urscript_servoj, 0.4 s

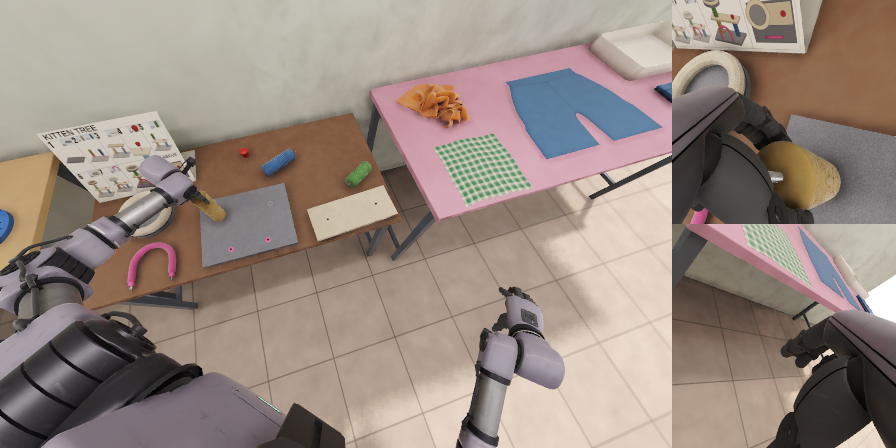R joints -8 20 112 5 -58 5, 469 -391 860, 16 -19 -97, 99 4 15, 96, tips 15 -12 123, 26 105 124, 5 106 125, -16 106 122, -40 102 103. L joints -17 64 87 46 -70 96, 341 666 843, 6 -33 -94, 2 -94 33, 54, tips 14 -13 124, 24 -82 125, 5 -82 125, -12 -41 58, -27 -39 53. Torso joints 482. Base. Head 28 67. Camera 212 27 1571, 35 19 -92, 47 -88 0
servoj([-0.1396, 0.3515, 1.9534, 0.0906, -1.0119, 0.0892]) # right
rq_move(0) # right
set_thumb([0.015, -0.012, 0.123]) # right
set_index([0.026, 0.105, 0.124]) # right
set_middle([0.005, 0.106, 0.125]) # right
set_ring([-0.016, 0.106, 0.122]) # right
set_little([-0.040, 0.102, 0.103]) # right
servoj([-0.2942, 1.1131, 1.5222, 0.8009, -1.2180, 1.6808]) # left
rq_move(112) # left
set_thumb([0.014, -0.013, 0.124]) # left
set_index([0.024, -0.082, 0.125]) # left
set_middle([0.005, -0.082, 0.125]) # left
set_ring([-0.012, -0.041, 0.058]) # left
set_little([-0.027, -0.039, 0.053]) # left
set_torso([0.482])
set_base([0.000, 0.000, 0.0000])
set_head([0.4896, 1.1625])

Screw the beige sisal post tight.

servoj([-0.1375, 0.3496, 1.9529, 0.0886, -1.0132, 0.0879]) # right
servoj([-0.3171, 1.1897, 1.4374, 1.1125, -0.9303, 0.6227]) # left
rq_move(152) # left
set_thumb([0.019, -0.052, 0.113]) # left
set_index([0.022, -0.059, 0.122]) # left
set_middle([0.005, -0.060, 0.119]) # left
set_ring([-0.012, -0.042, 0.056]) # left
set_little([-0.027, -0.040, 0.051]) # left
set_base([0.000, 0.000, -0.0005])
